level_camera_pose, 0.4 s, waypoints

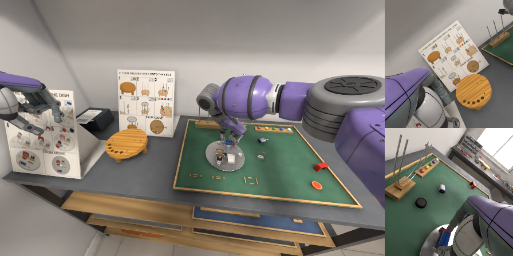R 158 384 383, -2 100 -2, 99 2 -17, 17, tips 15 24 124, 15 67 125, 6 45 62, -10 43 56. L -332 176 235, 0 100 1, -15 1 -99, 16, tips 15 -25 124, 15 -69 126, 7 -44 74, -10 -40 66. Base. Head 0 39. Camera 427, 0 63 78, 100 0 0
R540596346498600498599502483017t500500500i500500500m500500500r500500500 L417544309500600501485501401016t500500500i500500500m500500500r500500500 B500500500 E500500

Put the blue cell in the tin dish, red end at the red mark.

R540597346497600498599502483016t501500500i500501500m500499501
